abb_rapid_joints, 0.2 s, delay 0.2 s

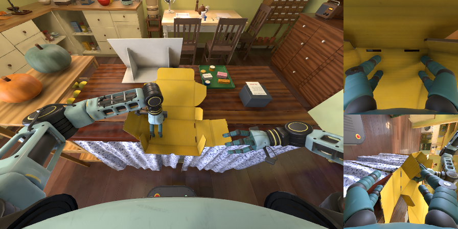R joints 62 99 -96 119 153 -57 -111, 306 -242 964, 2 89 -45, 1 45 89, 79, tips 18 -48 131, 19 48 131, -19 48 131, -19 -48 131. L joints 68 30 -81 104 71 -92 -111, 422 64 916, 0 0 -100, 100 -6 0, 80, tips 19 48 131, 19 -48 131, -19 -48 131, -19 48 131. Torso joints 733. Base. Head -1 54. Camera 123 -2 1425, 59 0 -81, -1 -100 0
T_ROB_R: MoveAbsJ [62.3,99.5,-96.0,118.7,152.9,-56.7,-111.0], vmax, fine, tool0;
T_ROB_R: g_MoveTo 79.3;
T_ROB_R: Set_thumb [18.2,-47.6,131.3];
T_ROB_R: Set_index [18.6,47.9,131.1];
T_ROB_R: Set_middle [-18.6,47.9,130.9];
T_ROB_R: Set_ring [-18.6,-48.2,131.4];
T_ROB_L: MoveAbsJ [68.5,29.6,-81.3,104.1,71.5,-92.4,-111.0], vmax, fine, tool0;
T_ROB_L: g_MoveTo 80.2;
T_ROB_L: Set_thumb [18.6,48.3,130.9];
T_ROB_L: Set_index [18.6,-48.1,131.2];
T_ROB_L: Set_middle [-18.6,-47.9,131.1];
T_ROB_L: Set_ring [-18.6,48.1,130.9];
Set_torso [733.4];
Set_base [0.0,0.0,0.0];
Set_head [-0.5,53.6];

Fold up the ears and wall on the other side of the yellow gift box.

T_ROB_R: MoveAbsJ [66.1,98.6,-90.4,129.5,160.7,-52.0,-102.6], vmax, fine, tool0;
T_ROB_R: g_MoveTo 79.8;
T_ROB_R: Set_thumb [18.1,-47.7,131.3];
T_ROB_R: Set_index [18.6,48.1,131.1];
T_ROB_R: Set_middle [-18.6,48.1,130.9];
T_ROB_R: Set_ring [-18.6,-47.7,131.5];
T_ROB_L: MoveAbsJ [67.5,29.6,-82.2,103.9,70.3,-91.2,-111.0], vmax, fine, tool0;
T_ROB_L: g_MoveTo 65.2;
T_ROB_L: Set_thumb [18.5,47.0,131.2];
T_ROB_L: Set_index [18.6,-45.2,132.1];
T_ROB_L: Set_middle [-18.6,-52.9,131.1];
T_ROB_L: Set_ring [-18.6,46.1,131.2];
Set_torso [732.4];
Set_base [0.0,0.1,0.0];
Set_head [-0.4,53.6];
